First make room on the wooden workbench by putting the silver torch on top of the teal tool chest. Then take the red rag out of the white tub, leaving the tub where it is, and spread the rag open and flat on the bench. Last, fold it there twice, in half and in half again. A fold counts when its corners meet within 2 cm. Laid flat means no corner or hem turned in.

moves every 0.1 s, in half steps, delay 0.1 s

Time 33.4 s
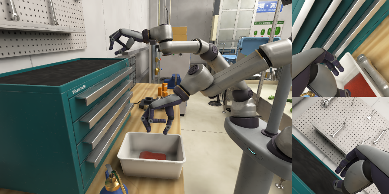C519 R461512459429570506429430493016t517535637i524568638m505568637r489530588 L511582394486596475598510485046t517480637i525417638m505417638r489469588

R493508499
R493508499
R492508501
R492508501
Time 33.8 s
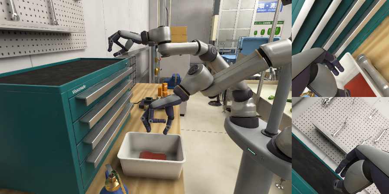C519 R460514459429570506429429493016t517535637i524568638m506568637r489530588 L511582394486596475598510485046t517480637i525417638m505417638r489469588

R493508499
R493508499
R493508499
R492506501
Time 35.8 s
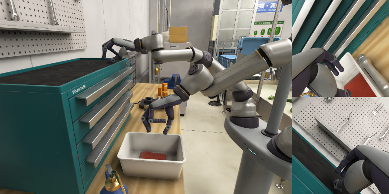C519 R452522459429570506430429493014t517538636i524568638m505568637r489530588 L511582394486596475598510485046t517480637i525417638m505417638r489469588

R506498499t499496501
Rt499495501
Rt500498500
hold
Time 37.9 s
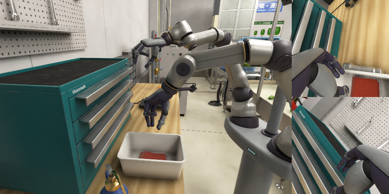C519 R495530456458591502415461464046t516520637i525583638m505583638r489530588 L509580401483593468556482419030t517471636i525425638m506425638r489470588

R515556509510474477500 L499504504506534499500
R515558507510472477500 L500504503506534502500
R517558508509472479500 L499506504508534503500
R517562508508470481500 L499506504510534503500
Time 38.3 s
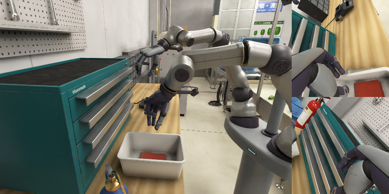C519 R499542457473596502420478444046t516520637i525583638m506583638r489530588 L508581402475594478533487406030t517471636i525425638m506425638r489470588

R518564509506468482500 L500506503510534503500
R518566509504468485500 L498506503510534503500
R520566510501466486500 L498506503510534503500
R521568512500466487500 L500506503509532505500
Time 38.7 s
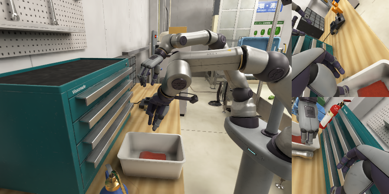C519 R503557460484599500434489426046t516520637i525583638m506583638r489530588 L508582404468595493508495400030t517471636i525425638m506425638r489470588

R520566510497466490500 L499506502508528503500
R521568512495464494500 L499506502506522502500
R520568510494464495500 L499506502504514501500
R521566512491466495500
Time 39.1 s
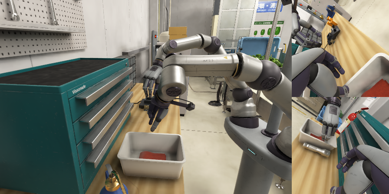C519 R508572462490599493455489411046t516520637i525583638m506583638r489530588 L508583405466594503491500400030t517471636i525425638m506425638r489470588

R520566510491466495500
R520564510492466497500
R517556508492470497500
R514544508495476496500
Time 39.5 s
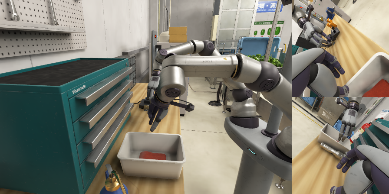C519 R513585463495599485478484404046t516520637i525583638m506583638r489530588 L508583405466594504490500400030t517471636i525425638m506425638r489470588

R508530506497484498500
R503514502
hold
hold
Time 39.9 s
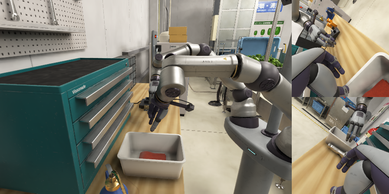C519 R514589464497598483485483403046t516520637i525583638m506583638r489530588 L508583405466594504491500400030t517471636i525425638m505425638r489470588

hold
L497518500t500501500m500501499
L493536499t500497500i500501500m500503499r500500499
L492544501t500499501m500502500r500499500
L492544501t500499500m500501500r500499500
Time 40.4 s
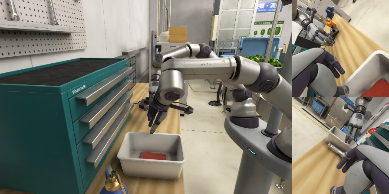C519 R514589464497598483485483403046t516520637i525583638m505583638r489530588 L507588405466594504491500400027t517470636i525425638m506427637r489470588

L493542502t500495499i500503499m500503499r500501497
L494536501t500499500i500501500m500499500r500501500
L497520500m500499500r500500501
L497508500t500502501
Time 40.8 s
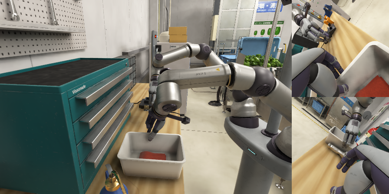C519 R514589464497598483484483403046t516520637i525583638m505583638r489530588 L505596405466594504491501400024t517468636i524427637m505428637r489470587

hold
Lt500498500i500502500m500502500
Lt500494500i500504500m500504500
Li500504500m500504500
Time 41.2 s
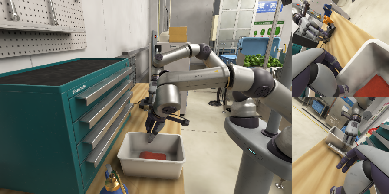C519 R514589464497598483484483403046t516520637i525583638m506583638r489530588 L505597405466594504491501400025t517469637i524427638m505428637r489469588

Lt500495500i500504500m500504500
Lt500495500i500504500m500504500
Lt500495500i500504500m500504500
Lt500495500i500504500m500504500
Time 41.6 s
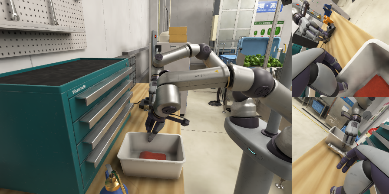C519 R514589464497598483484483403046t516520637i525583638m506583638r489530588 L505597405466594504491501400011t517461637i524433638m505434637r489469588

Lt500495499i500504500m500504500
Lt500500499i500504500m500504500
Li500504500m500504500
Lt500501500i500504500m500504500
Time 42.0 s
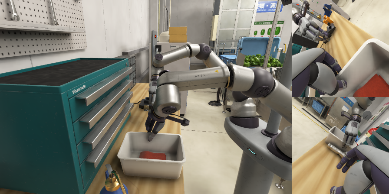C519 R514589464497598483484483403046t516520637i525583638m505583638r489530588 L505597405466594504491500400003t517458636i523438638m506439638r489469588

Lt500502500i500504500m500505500
Lt500499500i500500499m500500499
Lt500494498i500501499m500501498r500501498
Lt501490497i500502499m500502498r500502495
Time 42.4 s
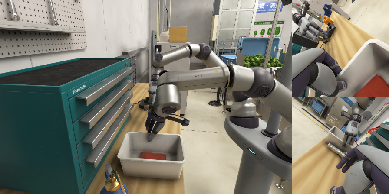C519 R514589464497598483484483403046t516520637i525583638m506583638r489530588 L505597405466594504491500400002t517460637i523442637m506441637r489469588

Li500503499m500504498
Li500504499r500501495
Lm500505498r500501495
Lr500501495
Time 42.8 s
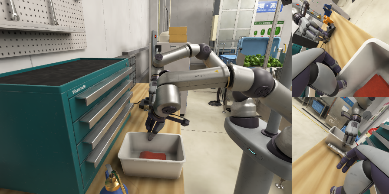C519 R514589464497598483484483403046t516520637i525583638m506583638r489530588 L505597405466594504491500400000t517457636i523442637m505441637r489471583

Lr500501495
Lr500501495
Lr500501495
L501500506500502500500r500500495
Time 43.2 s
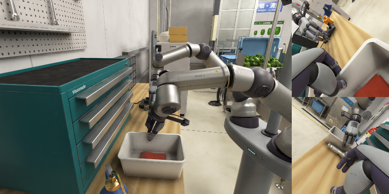C519 R514589464497598483484483403046t516520637i525583638m505583638r489530588 L505597405466594504491500400000t517458636i523442637m506442637r489473575

L500500510
L499500512
L499500512
L499500512500502500500
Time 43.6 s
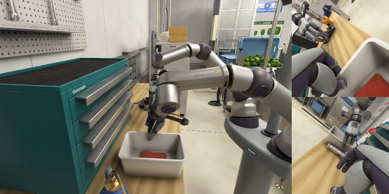C519 R514589464497598483485483403046t516520637i525583638m506583638r489530588 L505597407466594504490500401000t517458636i523442637m505442637r489472571

L500500513
L499500512
L499500512500502500500
L499500512
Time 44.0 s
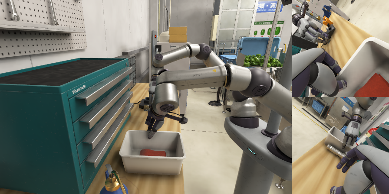C519 R514589464497598483484483403046t516520637i525583638m505583638r489530588 L505597410466594504489500401000t517458636i523442637m505442637r489472571

L499500512
L499500512
L499500512500502500500
L500500510
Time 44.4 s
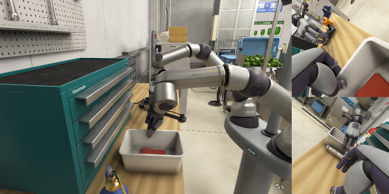C519 R514589464497598483484483403046t516520637i525583638m505583638r489530588 L505597412466594504488500401000t517458636i523442637m506442637r489472571

L500500510
L500500513
L500500513500502500500
L499500512
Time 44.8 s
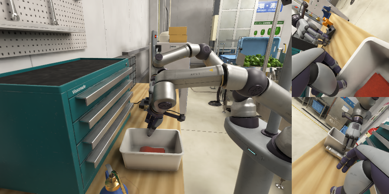C519 R514589464497598483484483403046t516520637i525583638m506583638r489530588 L504597414466594505487500401000t517458636i523442637m505442637r489472571

L499500512t500492498i500504498m500503499r500500499
L500500513
L500500513
L500500510500502500500
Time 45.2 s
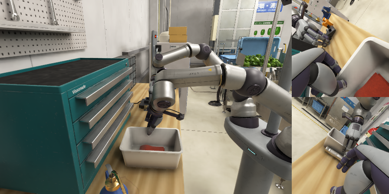C519 R514589464497598483484483403046t516520637i525583638m506583638r489530588 L504597417466594505486500401000t517458636i523442637m506442637r489472571

L500500510
L501500511
L500500513
L501500511
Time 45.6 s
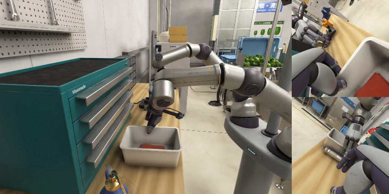C519 R514589464497598483485483403046t516520637i525583638m506583638r489530588 L504597419466594505485500401000t517458636i523442637m505442637r489472570

L501500511
L503500512
L502500514
L500500513
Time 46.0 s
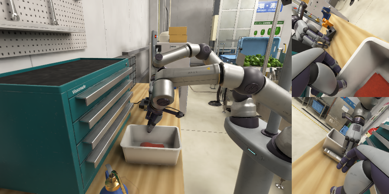C519 R514589464497598483484483403046t516520637i525583638m506583638r489530588 L505597422466594505485500401000t517458636i523442637m505442637r489472570

L501500511
L501500511
L503500510
hold
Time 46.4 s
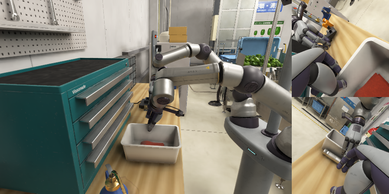C519 R514589464497598483484483403046t516520637i525583638m506583638r489530588 L505597424466594505485500401000t517458636i523442637m505442637r489472570

hold
hold
hold
hold
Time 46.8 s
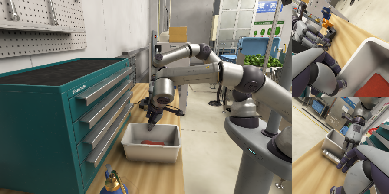C519 R514589464497598483484483403046t516520637i525583638m505583638r489530588 L505597425466594505485500401000t517458636i523442637m506442637r489472570

L497500490500502500500
L498500480500504500500
L497500475500504500500
L497500475500504500500
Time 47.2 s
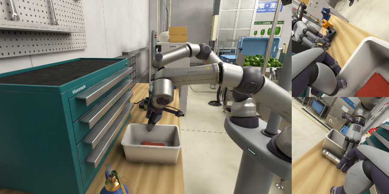C519 R514589464497598483484483403046t516520637i525583638m506583638r489530588 L505597423466594506484500401000t517457636i523442637m506442637r489472570

L497500478500504500500
L497500478500504500500
L497502475501504498500
L497502478t500495498
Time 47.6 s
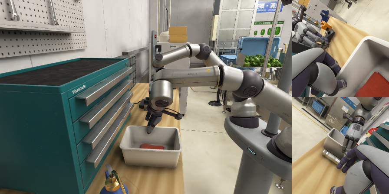C519 R514589464497598483484483403046t516520637i525583638m506583638r489530588 L504597418466594507481500402000t517457636i523442637m505442637r489472570

L498500486500502500500t500498500i500501500m500501500
Lt500501500i500499500m500499500
Lt500501500i500499500m500498500
Lt500502500i500498500m500498500
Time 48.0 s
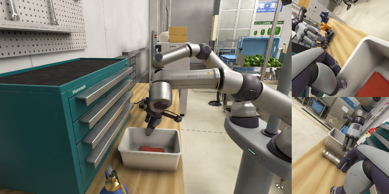C519 R514589464497598483484483403046t516520637i525583638m505583638r489530588 L504597415467594508479501402002t517459636i523440637m506440638r489472570

Lt500502500i500498500m500497500
Lt500506500i501494500m500493500r500500503
Lt500510500i501489500m500488500r500499510
Lt500508500r500499512
Lr500498510
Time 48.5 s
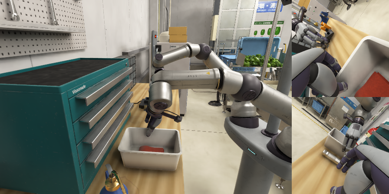C519 R514589464497598483484483403046t516520637i525583638m505583638r489530588 L504597415467594508479501402019t517467637i524431637m506430638r489472577

Lr500498508
Li500499500
L502496501t500503500i500497500m500498500r500499503
L508478499
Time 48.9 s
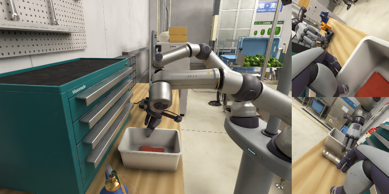C519 R514589464497598483484483403046t516520637i525583638m506583638r489530588 L504597415467594508479501402025t517469636i524428637m505427638r489470587

L515458497
L518448494497498500500
L516450495497492500500t500503500i500497500m500496500r500500501
L515458494496482499500t500508500i501492500m500492500
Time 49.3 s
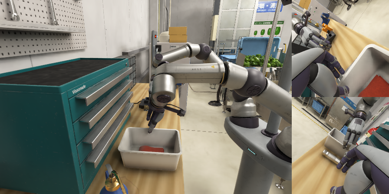C519 R514589464497598483484483403046t516520637i525583638m505583638r489530588 L507588414467594506480499402030t517472636i525425637m506425638r489470588

L509472492492474497500
L505482491492468497500
L502486491491466498500
L500490490490464497500
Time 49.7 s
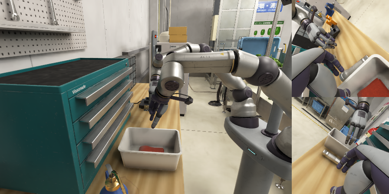C519 R514589464497598483484483403046t516520637i525583638m506583638r489530588 L509582411468595494501495400045t516479636i525417637m505418638r489470588

L500492490490466497500
L500492490491466498500
L500494490491466498500
L499496492491464498500
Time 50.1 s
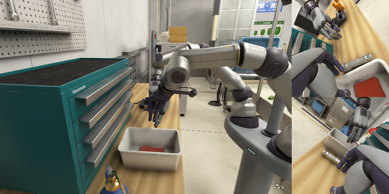C519 R514589464497598483484483403046t516520637i525583638m506583638r489530588 L509581409473595481524488404046t516480636i525417637m506418638r489470588

L499496492493464499500
L500496490494464501500
L499496489496464502500
L500500487499466502500
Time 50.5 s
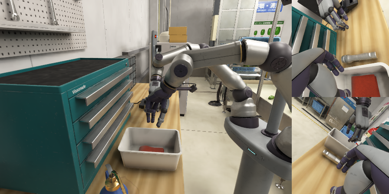C519 R514589464497598483484483403046t516520637i525583638m506583638r489530588 L509580406481593470549482414046t516480636i525417637m506418638r489470588

L500500487500466503500
L500500487501464506500
L500500487502464507500
L499500484507466508500
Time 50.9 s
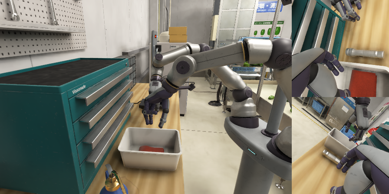C519 R514589464497598483484483403046t516520637i525583638m505583638r489530588 L510580403488593465570483431046t516480636i525417637m506418638r489470588

R500500497t500502500i500498500m500498500 L499504484508466509500
R494502475497498500500t501506500i500497500r500500499 L501504483509466512500
R488506450t500502500i500498500r500501500 L502504484510468513500
R484512426494498501500 L502506484512468514500
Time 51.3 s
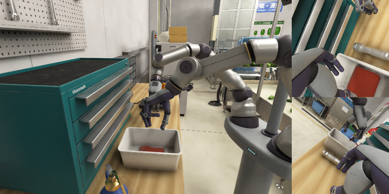C519 R513590460497598482485482403041t517524637i525581638m505581638r489530588 L510580399490594467588493453046t516480636i525417637m505418638r489470588

R481512414492498501500r500500501 L502504484512468514500
R480514408492496501500 L501506486510470513500
R482512412493496502500 L501504486511472511500
R486510431494498501500 L501504488510476510500
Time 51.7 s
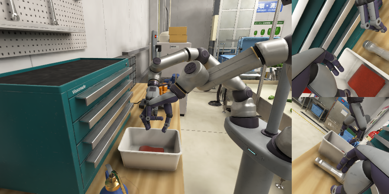C519 R510592444497597478487477403042t516523637i525580638m505581638r489531588 L510581396488595471596504472046t516480636i525417637m506418638r489470588

R491506453496500502500 L500502490507484508500
R494504475 L498502496502492504500
hold
hold
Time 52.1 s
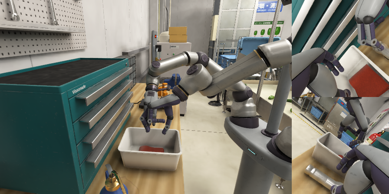C519 R507594432497597475488475404042t516523637i525580638m506581638r489531589 L510582394486596474598510485046t516480636i525417637m506418638r489470588

hold
R498518496498502499500
R497536490
R497542488500504500500
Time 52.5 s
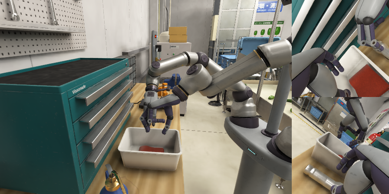C519 R507596432497597474488474404042t516523637i525580638m506581638r489531589 L510582395486596474598510485046t516480636i525417637m505418638r489470588

R497538488
R497538490
R498534493
R499530492
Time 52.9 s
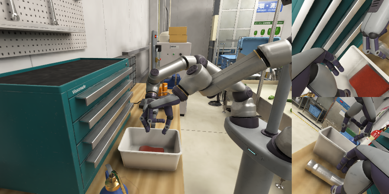C519 R507604430496597475486474404042t516523637i525580638m505581638r489531589 L510582395486596474598510485046t516480636i525417637m506418638r489470588

R499526492
R498516496
hold
hold
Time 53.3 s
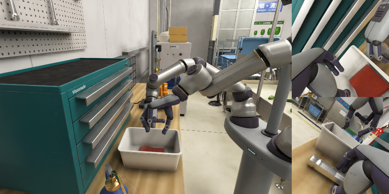C519 R506609428496597474486474404042t516523637i525580638m505581638r489531589 L510582395486596474598510485046t516480636i525417637m505418638r489470588

Rt500502500i500497500m500498500
Rt500508500i499492500m500492500
Rt500512500i499488500m500489500
Rt500511500i499495500m500489500
Rt500500499i500499499m500501499r500500499
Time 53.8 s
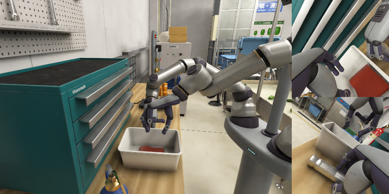C519 R506609428496597474486474404026t516530637i524572638m505572638r489531589 L510582395486596474598510485046t516480636i525417637m505418638r489470588

Rt501512496i500494498m500497498r500499496
Rt502524491i499488496m500491495r500498495
Rt503528489i499485495m500487494r500499495
Rt503526490r500499495
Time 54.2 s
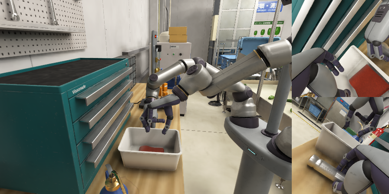C519 R506609428496597474486474404024t517532636i524572638m506572637r489530585 L510582395486596474598510485046t516480636i525417637m505418638r489470588

Rt503528490i499482494m500485494r500499495
Rr500499495
Rr500499495
Rr500499495
